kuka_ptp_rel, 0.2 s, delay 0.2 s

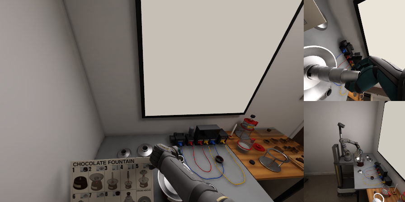R joints -11 -25 16 141 -45 61 54, 324 -1 282, -15 -49 -86, 96 -28 0, 29, tips 12 18 104, 18 61 105, 4 60 105. Torso joints 584. Base. Camera 30 154 784, 88 -5 -47, -6 -100 0

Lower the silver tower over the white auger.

GRIP(35.3)
SET_thumb({thumb_x 0.3, thumb_y -1.9, thumb_z 0.1})
SET_index({index_x 0.1, index_y 2.0, index_z 0.3})
SET_middle({middle_x 0.0, middle_y 2.3, middle_z 0.1})
